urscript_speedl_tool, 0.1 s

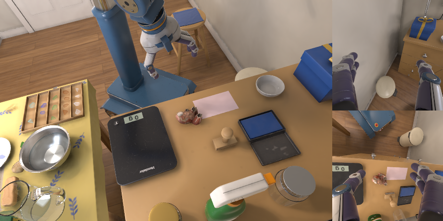R -23 389 423, 19 96 23, 87 -27 41, 102, tips 0 -59 147, 12 59 147, -12 59 147. L 386 368 887, 62 53 -58, -73 12 -67, 126, tips 0 75 145, 12 -74 147, -12 -74 147. Camera 556, -9 82 56, 99 11 0

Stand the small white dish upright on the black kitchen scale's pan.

speedl(in_tool([-0.018, 0.239, 0.087, -0.44, -0.15, 1.13]), a=5) # right
rq_move(72) # right
set_thumb([0.000, 0.125, 0.009]) # right
set_index([0.000, -0.099, 0.012]) # right
set_middle([0.000, -0.099, 0.012]) # right
speedl(in_tool([0.000, 0.000, 0.000, 0.00, 0.00, 0.00]), a=5) # left
rq_move(0) # left
set_thumb([0.000, 0.000, 0.000]) # left
set_index([0.000, 0.000, 0.000]) # left
set_middle([0.000, 0.000, 0.000]) # left
